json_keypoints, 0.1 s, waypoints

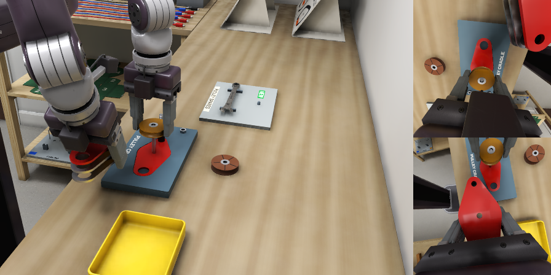R 373 -166 100, -5 41 -91, 100 10 -1, 68. L 403 -15 84, -1 0 -100, -100 0 1, 55. Base. Camera 725 -704 517, -25 82 -52, 95 32 4
{"right": {"points": [378.7, -214.8, 209.0, 329.2, -170.1, 100.0, 416.4, -161.5, 99.2]}, "left": {"points": [404.9, -15.5, 203.8, 366.1, -15.4, 84.3, 440.6, -15.1, 83.3]}, "base": [0.0, 0.0, 0.000]}

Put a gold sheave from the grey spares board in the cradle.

{"right": {"points": [378.7, -213.9, 210.4, 334.2, -169.6, 101.0, 411.5, -162.1, 100.2]}, "left": {"points": [404.8, -14.7, 202.1, 370.6, -15.2, 82.6, 435.1, -15.0, 81.6]}, "base": [-0.1, -0.2, 0.000]}
